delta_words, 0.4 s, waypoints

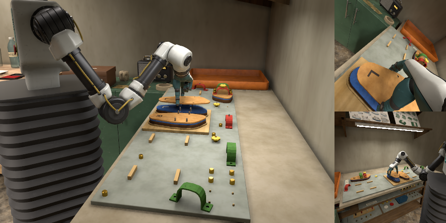R 48 343 1151, 0 100 1, 15 -1 99, 91, tips 15 -7 124, 24 98 126, 6 101 125, -10 43 56, -22 42 51. Base. Camera 429, 0 33 94, 100 1 0

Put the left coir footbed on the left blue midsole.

R left 7 down 2 away 20 cw 1 close 15t500519503i500492501m500489500r500500500l500500500 B500500500
